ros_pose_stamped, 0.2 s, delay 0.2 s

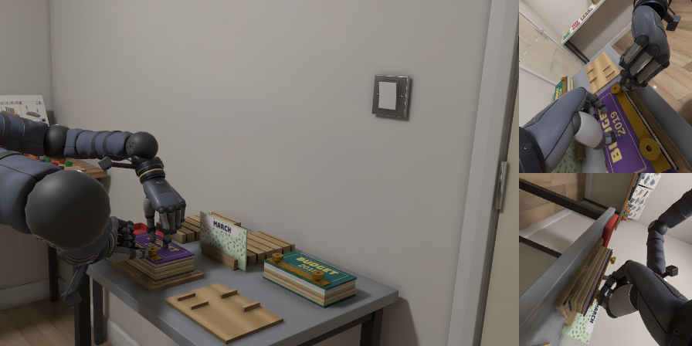R 452 -114 73, 93 16 -34, -17 99 0, 0, tips 19 40 121, 16 56 123, 6 43 71, -10 40 63, -21 40 57. L 511 -51 69, 1 0 -100, -18 98 0, 23, tips 17 -20 125, 16 -73 125, 6 -44 74, -10 -40 66, -21 -39 60. Base. Camera 103 -1150 482, 50 84 -21, 86 -51 4
right_pose: {position: {x: 0.4515, y: -0.1135, z: 0.0727}, orientation: {x: -0.068, y: 0.817, z: 0.048, w: 0.571}}
right_gripper: {position: 0.0000}
right_thumb: {thumb_x: 0.0186, thumb_y: 0.0396, thumb_z: 0.1210}
right_index: {index_x: 0.0164, index_y: 0.0555, index_z: 0.1235}
right_middle: {middle_x: 0.0063, middle_y: 0.0434, middle_z: 0.0711}
right_ring: {ring_x: -0.0101, ring_y: 0.0403, ring_z: 0.0630}
right_little: {little_x: -0.0212, little_y: 0.0399, little_z: 0.0570}
left_pose: {position: {x: 0.5109, y: -0.0514, z: 0.0694}, orientation: {x: -0.090, y: 0.996, z: -0.001, w: 0.003}}
left_gripper: {position: 0.0230}
left_thumb: {thumb_x: 0.0174, thumb_y: -0.0204, thumb_z: 0.1246}
left_index: {index_x: 0.0158, index_y: -0.0733, index_z: 0.1253}
left_middle: {middle_x: 0.0064, middle_y: -0.0435, middle_z: 0.0742}
left_ring: {ring_x: -0.0098, ring_y: -0.0399, ring_z: 0.0657}
left_little: {little_x: -0.0214, little_y: -0.0387, little_z: 0.0598}
base: {forward: 0.0000, left: 0.0000, turn_left: 0.000}

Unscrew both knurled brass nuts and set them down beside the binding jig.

right_pose: {position: {x: 0.4572, y: -0.1091, z: 0.0752}, orientation: {x: 0.040, y: 0.819, z: -0.027, w: 0.571}}
right_gripper: {position: 0.0210}
right_thumb: {thumb_x: 0.0146, thumb_y: 0.0216, thumb_z: 0.1240}
right_index: {index_x: 0.0144, index_y: 0.0715, index_z: 0.1255}
right_middle: {middle_x: 0.0063, middle_y: 0.0435, middle_z: 0.0742}
right_ring: {ring_x: -0.0101, ring_y: 0.0402, ring_z: 0.0660}
right_little: {little_x: -0.0212, little_y: 0.0389, little_z: 0.0600}
left_pose: {position: {x: 0.5112, y: -0.0506, z: 0.0624}, orientation: {x: -0.091, y: 0.996, z: -0.002, w: 0.000}}
left_gripper: {position: 0.0233}
left_thumb: {thumb_x: 0.0173, thumb_y: -0.0198, thumb_z: 0.1248}
left_index: {index_x: 0.0146, index_y: -0.0724, index_z: 0.1252}
left_middle: {middle_x: 0.0064, middle_y: -0.0436, middle_z: 0.0735}
left_ring: {ring_x: -0.0099, ring_y: -0.0400, ring_z: 0.0656}
left_little: {little_x: -0.0210, little_y: -0.0388, little_z: 0.0599}
base: {forward: 0.0002, left: 0.0000, turn_left: 0.001}
